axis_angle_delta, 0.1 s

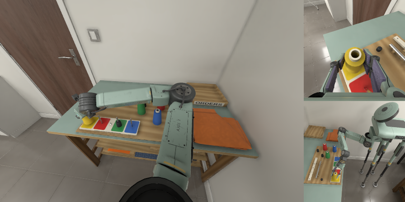R 609 430 881, 37 62 -69, 87 -49 2, 48. Base. Camera 241 7 1311, 76 7 -64, 9 -100 0

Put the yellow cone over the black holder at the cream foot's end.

position: -0.1 -0.1 -0.8; rotation: -0.94 0.30 -0.18 0.1; gripper: 3.9
base: 0.0 0.0 0.0
